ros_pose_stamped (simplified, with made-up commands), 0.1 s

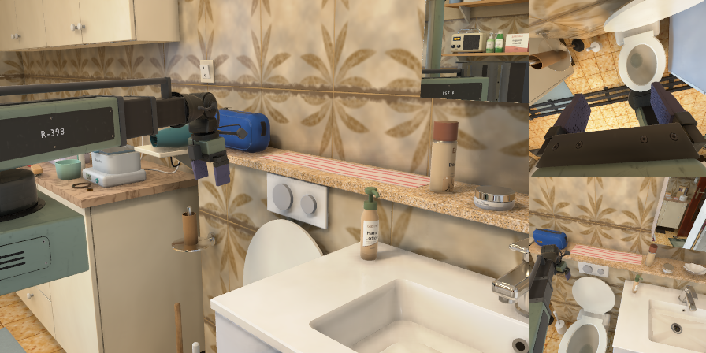R 607 198 996, 12 -2 -99, -6 -100 2, 94. Base. Camera -111 -835 1287, 64 73 -23, 75 -66 -1
pose: {position: {x: 0.6066, y: 0.1982, z: 0.9955}, orientation: {x: 0.998, y: -0.028, z: 0.059, w: 0.009}}
gripper: {position: 0.0940}
base: {forward: 0.0000, left: 0.0000, turn_left: 0.000}

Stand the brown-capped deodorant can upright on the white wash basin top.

pose: {position: {x: 0.6274, y: 0.1787, z: 1.0002}, orientation: {x: 0.989, y: -0.062, z: 0.129, w: 0.025}}
base: {forward: 0.0000, left: 0.0003, turn_left: 0.000}
